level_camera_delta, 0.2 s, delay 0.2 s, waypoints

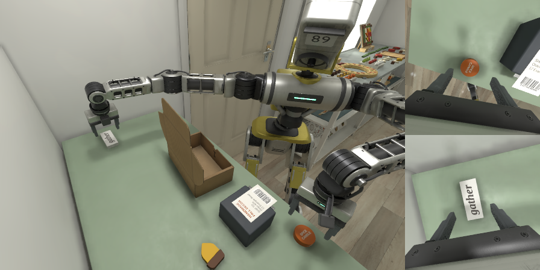R -417 501 689, -19 95 24, 79 0 61, 80. L 290 498 270, 0 100 0, -71 0 71, 85. Base. Camera 580, 0 61 79, 100 -1 0

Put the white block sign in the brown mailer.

R495559499500500501492 L507564497500500500491 B500500500
